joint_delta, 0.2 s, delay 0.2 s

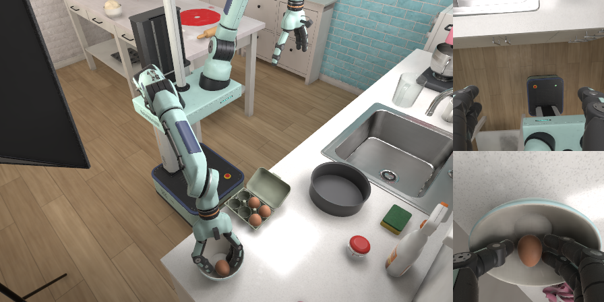R joints 13 57 -14 45 -26 57 -99, 839 -530 43, 37 -17 -91, 39 92 -1, 45, tips 0 -35 176, 15 33 178, -15 33 178. L joints -24 11 -5 88 -52 107 77, 500 200 348, 0 0 -100, 0 -100 0, 152, tips 0 92 177, 15 -91 178, -15 -91 178. Torso joints 523. Camera 1153 -780 911, -52 49 -70, 70 72 -2

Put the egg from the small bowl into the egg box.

R503508502493501496500498t500502500i500498500m500498500 L500501500499500501500500
